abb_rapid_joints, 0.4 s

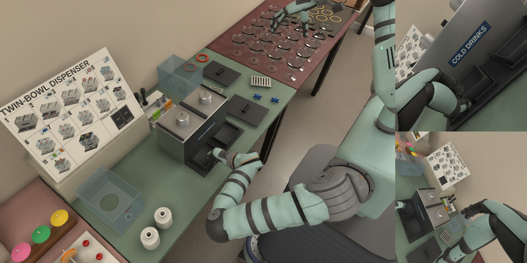R joints 132 70 -71 106 140 -101 78, 403 -100 1323, 0 0 -100, 91 42 0, 81, tips 13 -10 103, 18 89 104, 3 90 105. L joints 47 50 -76 119 21 -98 127, 470 155 829, 37 4 -93, -93 -9 -37, 0, tips 13 -32 103, 18 -43 105, 3 -44 105. Torso joints 256. Base. Camera 123 684 1807, 39 -48 -78, -77 -64 1
T_ROB_R: MoveAbsJ [131.6,69.8,-70.7,105.6,139.8,-101.4,77.9], vmax, fine, tool0;
T_ROB_R: g_MoveTo 80.6;
T_ROB_R: Set_thumb [12.7,-10.4,103.3];
T_ROB_R: Set_index [17.8,89.1,104.3];
T_ROB_R: Set_middle [3.4,89.7,105.3];
T_ROB_L: MoveAbsJ [47.5,49.8,-75.5,119.5,21.4,-98.1,126.7], vmax, fine, tool0;
T_ROB_L: g_MoveTo 0.0;
T_ROB_L: Set_thumb [12.8,-31.6,103.4];
T_ROB_L: Set_index [18.0,-42.7,105.0];
T_ROB_L: Set_middle [3.1,-44.4,104.9];
Set_torso [256.3];
Set_base [0.0,0.0,0.0];

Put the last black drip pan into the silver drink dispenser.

T_ROB_R: Set_thumb [12.6,-10.3,103.3];
T_ROB_R: Set_index [17.8,89.0,104.3];
T_ROB_R: Set_middle [3.4,89.6,105.3];
T_ROB_L: MoveAbsJ [47.3,49.5,-75.8,118.9,20.8,-97.8,126.7], vmax, fine, tool0;
T_ROB_L: g_MoveTo 0.4;
T_ROB_L: Set_thumb [13.9,-39.5,100.6];
T_ROB_L: Set_index [17.2,-36.5,102.5];
T_ROB_L: Set_middle [3.3,-41.8,103.6];
